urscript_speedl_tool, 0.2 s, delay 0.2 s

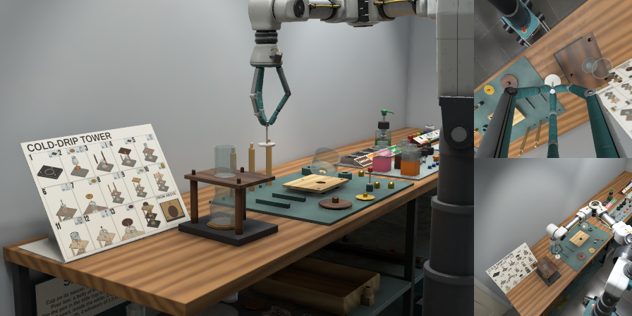R 77 233 1747, 0 100 0, -98 0 19, 7, tips 0 -11 199, 8 5 199, -8 5 200. Base. Camera 518, 0 19 98, 100 0 0

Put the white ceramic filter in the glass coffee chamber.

speedl(in_tool([0.110, 0.097, -0.031, 0.00, 0.00, 0.00]), a=5)
rq_move(255)
set_thumb([0.000, 0.000, 0.000])
set_index([0.000, 0.000, 0.000])
set_middle([0.000, 0.000, 0.000])
set_base([0.000, 0.000, 0.00])
